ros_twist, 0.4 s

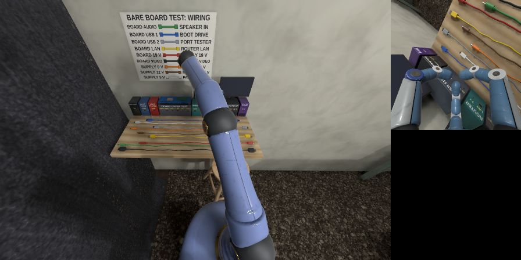R 606 47 139, 3 -54 -84, -4 84 -54, 17, tips 0 -17 133, 14 8 132, -14 9 132. Base. Head 0 44. Camera 22 151 514, 72 0 -69, 0 -100 0

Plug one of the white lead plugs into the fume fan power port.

twist: {linear: {x: 0.000, y: 0.000, z: -0.080}, angular: {x: 0.00, y: 0.00, z: 0.00}}
gripper: {position: 0.017}
thumb: {thumb_x: 0.000, thumb_y: 0.000, thumb_z: 0.000}
index: {index_x: 0.000, index_y: 0.000, index_z: 0.000}
middle: {middle_x: 0.000, middle_y: 0.000, middle_z: 0.000}
cmd_vel: {linear: {x: 0.000, y: 0.000}, angular: {z: 0.000}}
head: {pan: 0.00, tilt: 0.00}
